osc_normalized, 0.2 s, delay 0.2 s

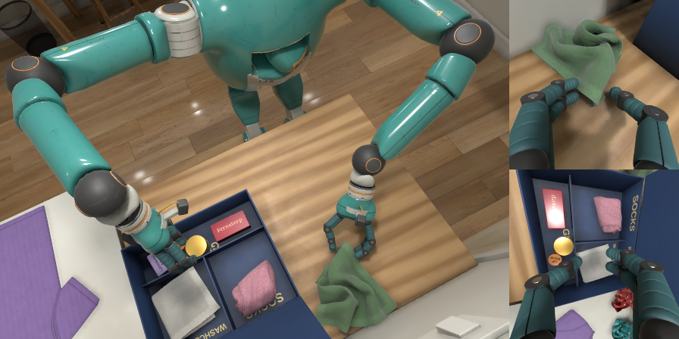R 562 -382 208, 31 18 -93, 93 14 34, 34, tips 0 -26 146, 12 25 146, -12 25 147. L 661 -32 33, 62 -42 -66, -56 -83 0, 45, tips 0 32 145, 12 -30 147, -12 -30 147. Base. Camera 719 -216 852, -39 5 -92, 34 94 -9

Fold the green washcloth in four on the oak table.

[0.000, 0.000, 0.000, 0.000, 0.000, 0.000, 0.46, 0.000, 0.000, 0.000, 0.000, 0.000, 0.000, 0.000, 0.000, 0.000, 0.005, 0.001, -0.004, 0.000, 0.000, 0.000, 0.29, 0.000, 0.000, 0.000, 0.000, 0.000, 0.000, 0.000, 0.000, 0.000, 0.000, 0.000, 0.000]
